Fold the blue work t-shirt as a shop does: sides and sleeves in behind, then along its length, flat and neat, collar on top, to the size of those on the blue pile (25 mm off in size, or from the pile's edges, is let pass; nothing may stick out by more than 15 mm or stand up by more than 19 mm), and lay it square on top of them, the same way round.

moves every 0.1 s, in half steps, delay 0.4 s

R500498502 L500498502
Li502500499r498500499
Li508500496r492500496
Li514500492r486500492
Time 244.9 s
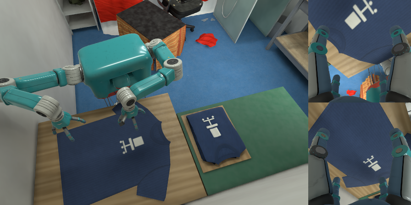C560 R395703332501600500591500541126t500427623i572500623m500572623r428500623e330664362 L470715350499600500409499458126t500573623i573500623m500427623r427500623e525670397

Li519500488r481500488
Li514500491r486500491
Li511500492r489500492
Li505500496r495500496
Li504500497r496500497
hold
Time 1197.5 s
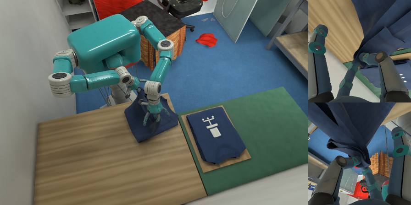C560 R477727408532591526454491588000t500495621i575500622m500507625r424500622e398657363 L505726352509592462457538582000t500508621i575500622m500496624r425500622e518680442

R502498500500498500500 L506500501500498500500
R500498502
hold
hold
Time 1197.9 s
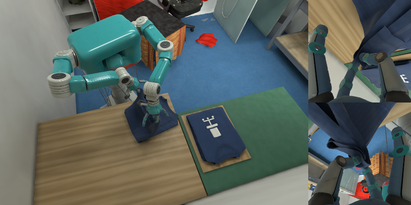C560 R477727407533591525455491589000t500495621i575500622m500507625r424500622e397657363 L504726351509592462458538583000t500508621i575500622m500496624r425500622e518680441

hold
hold
R503500504 L503500504
R507504507 L507504507498502502500
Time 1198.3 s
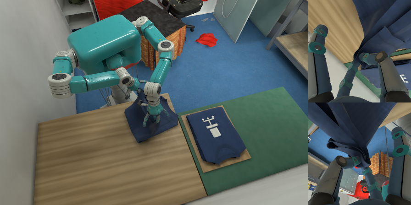C560 R477727407532591526454491589000t500495621i575500622m500507625r424500622e397657363 L504727351509592463457537582000t500508621i575500622m500496624r425500622e518680441

R516512510498500502500 L515510508499502504500
R522516511496500503500 L522516509499502506500
R524518513494502503500 L526518512499500506500
R524518515 L526518512499500506500
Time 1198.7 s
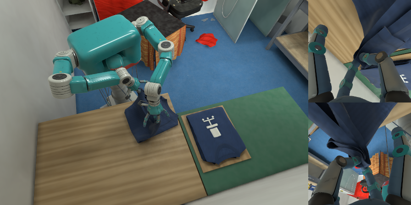C560 R478727407532591526454491589000t500495621i575500622m500507625r424500622e397657363 L505727351509592462457537582000t500508621i575500622m500496624r425500622e518681441

R526518514496500501500 L528518512499502508500
R526520512496500503500 L528520512499502508500
R526520512496500503500 L526518512499502506500
R522518513496500501500 L524518511499502506500
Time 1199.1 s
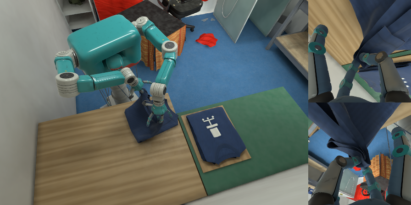C560 R482731410531592523455492589000t500495621i575500622m500507625r424500622e404658365 L510731353504592462456536582000t500508621i575500622m500496624r425500622e523683444

R516512510496500501500 L517512508
R509506507 L511506506498500502500
R505500503
L500498502
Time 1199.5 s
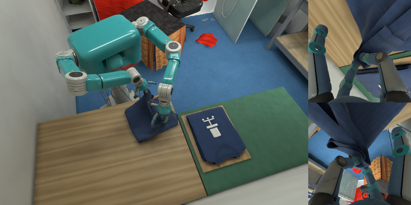C560 R488736412529593521455494589000t500495621i575500622m500507625r424500622e412661368 L516736355499592461456534583000t500508621i575500622m500496624r425500622e529687447

hold
hold
hold
L496496501 B500500502
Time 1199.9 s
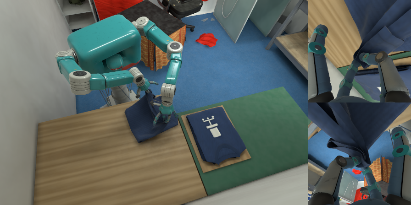C560 R490738413529594520455495589000t500495621i575500622m500507625r424500622e415662370 L518738356497592460455534583000t500508621i575500622m500496624r425500622e531689449

R496496499500502500500 L493496497500502500500 B500500505
R493496497 L491496495 B500500510
R493498497500502500500 L491496495500502500500 B500500515
R493498497 L489496494500504500500 B500501518
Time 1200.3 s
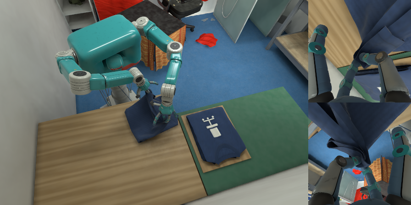C560 R490738413529594520455495589000t500495621i575500622m500507625r424500622e415662370 L518738356497592460455534583000t500508621i575500622m500496624r425500622e531689449

R491498493500504500500 L482496489500504500500 B500501519
R488496490500506500500 L477496483498506498500 B500502520
R486496488500506500500 L475494482498506498500 B500503521
R486498488500508500500 L473496480500506500500 B500504520
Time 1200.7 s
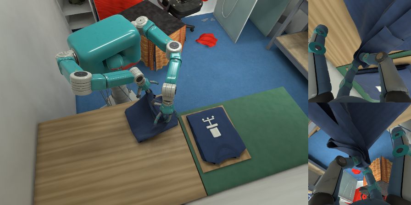C560 R491738414528594521454495588000t500495621i575500622m500507625r424500622e417661370 L520738358497592461454534582000t500508621i575500622m500496624r425500622e530689450

R486498486500508500500 L473496480500506500500 B500505519
R486496488500506500500 L473496480500508500500 B500506517
R486496490498506500500 L477496483500506500500 B500507514
R488496490498506500500 L478496485500506498500 B501508510
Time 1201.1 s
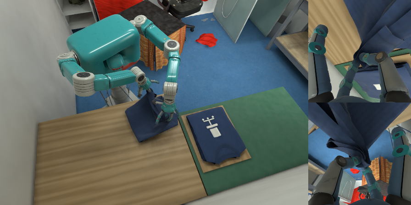C560 R492738415528594521452495588000t500495621i575500622m500507625r424500622e421660367 L522738359498592460452534581000t500508621i575500622m500496624r425500622e525689453

R491496493500504500500 L480496489 B501508507
R489498494500504500500 L482496489498504500500
R487498496500504500500 L481498493 B504509502
R488496502 L484498498500502500500 B507509501
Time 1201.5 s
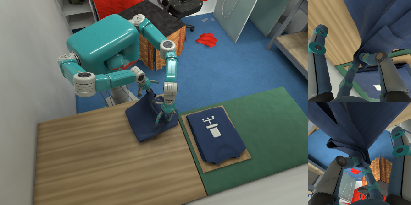C560 R492738415528594520453495588000t500495621i575500622m500507625r424500622e422659366 L521738359498592461453534582000t500508621i575500622m500496624r425500622e521689452

R489498506500502500500 L482498503500504500500 B509509497
R481498507500504500500 L474498504500504500500 B510509495
R477496509500504500500 L473498508500502500500 B511509495
R477496511 L473498512500502500500 B513509496
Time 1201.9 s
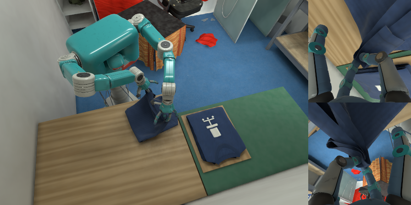C560 R491738415528594520453495588000t500495621i575500622m500507625r424500622e422658365 L520738358498592460453534582000t500508621i575500622m500496624r425500622e517689452

R480498515500502500500 L476498516500502500500 B515510496
R476498518 L474498516500502500500 B516510494
R472496518500502500500 L466498515500504500500 B517510491
R470496517500504500500 L462496514 B518510489
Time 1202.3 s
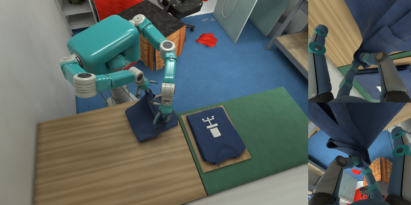C560 R490738414528594520454495589000t500495621i575500622m500507625r424500622e424656362 L518738357497592460455534582000t500508621i575500622m500496624r425500622e521689451

R470498517500504500500 L464498514500504500500 B518510488
R470498517500504500500 L466498513 B518511487
R470496517e498482512 L466496515502504500500 B518510487
R472498516500502500500 L468496515 B517511485
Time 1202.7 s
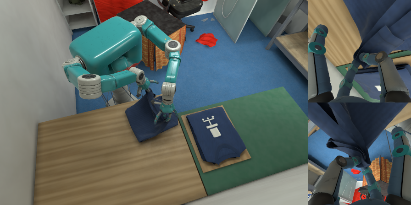C560 R491738415528594520453495588000t500495621i575500622m500507625r424500622e432652358 L519738358498592460454535582000t500508621i575500622m500496624r425500622e530689451

R474498516 L470498513500502502500 B516511485
R478498515500502500500 L472498514 B516511486
R480496515 L476498516500502500500 B514510487
R482496515 L482498513 B512511486
